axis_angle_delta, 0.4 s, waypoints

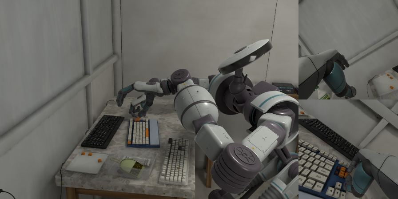R 494 -668 39, 0 0 -100, 94 -35 -1, 2, tips 24 41 133, 27 70 136, 8 55 79. L 677 -2 384, 49 -19 -85, -80 30 -52, 77, tips 21 -9 153, 30 -107 154, 6 -107 154. Base. Camera 925 1209 873, -25 -91 -34, -97 26 1

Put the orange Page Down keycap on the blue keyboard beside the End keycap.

right position: 0.1 0.0 -0.6; rotation: 0.08 -1.00 -0.02 0.1; gripper: 0.0; thumb: 0.0 0.4 -0.1; index: 0.0 -0.4 -0.2; middle: 0.0 0.0 0.0
left position: 0.0 0.0 0.0; gripper: 7.8; thumb: 0.0 0.0 0.0; index: 0.0 0.0 0.0; middle: 0.0 0.0 0.0
base: 0.0 0.0 0.0
